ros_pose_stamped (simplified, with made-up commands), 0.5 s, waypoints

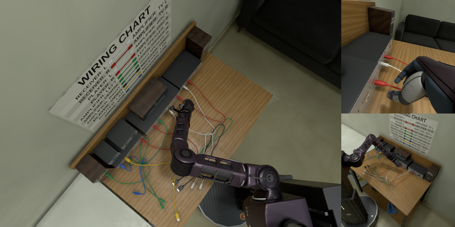R 301 -588 91, 28 -42 -86, -82 -57 0, 10, tips 13 23 105, 13 55 106, 5 37 63, -8 34 56, -17 33 50. Base. Camera 410 -252 1240, -3 -24 -97, -99 14 0
pose: {position: {x: 0.3014, y: -0.5885, z: 0.0907}, orientation: {x: 0.855, y: -0.449, z: 0.229, w: 0.123}}
gripper: {position: 0.0099}
thumb: {thumb_x: 0.0127, thumb_y: 0.0232, thumb_z: 0.1048}
index: {index_x: 0.0126, index_y: 0.0548, index_z: 0.1056}
middle: {middle_x: 0.0053, middle_y: 0.0366, middle_z: 0.0628}
ring: {ring_x: -0.0084, ring_y: 0.0338, ring_z: 0.0556}
little: {little_x: -0.0174, little_y: 0.0326, little_z: 0.0501}
base: {forward: 0.0000, left: 0.0000, turn_left: 0.000}

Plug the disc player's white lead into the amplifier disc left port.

pose: {position: {x: 0.3503, y: -0.5406, z: 0.0647}, orientation: {x: 0.831, y: -0.492, z: 0.222, w: 0.133}}
gripper: {position: 0.0100}
thumb: {thumb_x: 0.0128, thumb_y: 0.0229, thumb_z: 0.1048}
index: {index_x: 0.0124, index_y: 0.0553, index_z: 0.1056}
middle: {middle_x: 0.0052, middle_y: 0.0366, middle_z: 0.0624}
ring: {ring_x: -0.0077, ring_y: 0.0338, ring_z: 0.0552}
little: {little_x: -0.0175, little_y: 0.0327, little_z: 0.0495}
base: {forward: 0.0003, left: -0.0001, turn_left: 0.001}
